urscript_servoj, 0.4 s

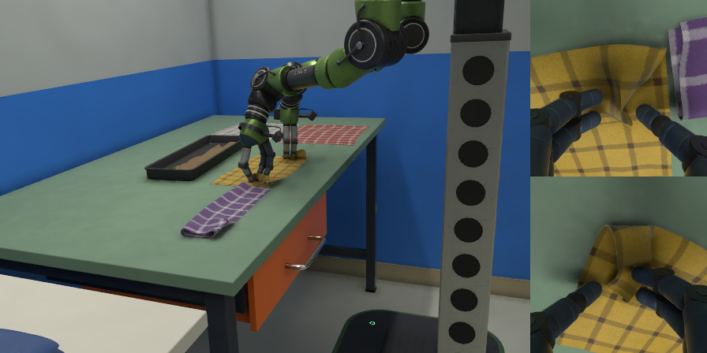R joints -27 -6 85 -37 -77 -82, 410 -112 824, 3 10 -99, -47 88 8, 29, tips 0 -24 145, 12 20 146, -12 23 147. L joints -24 -5 85 -35 -82 -76, 411 129 825, 3 -10 -99, 30 95 -9, 31, tips 0 25 146, 12 -23 147, -12 -24 147. Torso joints 789. Base. Camera -120 1336 1204, 37 -88 -28, -93 -37 -5
servoj([-0.4730, -0.1132, 1.4920, -0.6380, -1.3437, -1.4239]) # right
rq_move(197) # right
set_thumb([0.000, -0.024, 0.145]) # right
set_index([0.012, 0.020, 0.146]) # right
set_middle([-0.012, 0.023, 0.147]) # right
servoj([-0.4242, -0.0959, 1.4807, -0.6181, -1.4377, -1.3297]) # left
rq_move(192) # left
set_thumb([0.000, 0.025, 0.146]) # left
set_index([0.012, -0.023, 0.147]) # left
set_middle([-0.012, -0.024, 0.147]) # left
set_torso([0.789])
set_base([0.000, 0.000, 0.0000])

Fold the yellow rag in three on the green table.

servoj([-0.4726, -0.1149, 1.4878, -0.6561, -1.3457, -1.4214]) # right
rq_move(189) # right
set_thumb([0.000, -0.026, 0.145]) # right
set_index([0.012, 0.023, 0.147]) # right
set_middle([-0.012, 0.025, 0.147]) # right
servoj([-0.4184, -0.0978, 1.4805, -0.6313, -1.4359, -1.3326]) # left
rq_move(189) # left
set_thumb([0.000, 0.025, 0.145]) # left
set_index([0.012, -0.024, 0.147]) # left
set_middle([-0.012, -0.025, 0.147]) # left
set_base([0.000, 0.000, -0.0001])
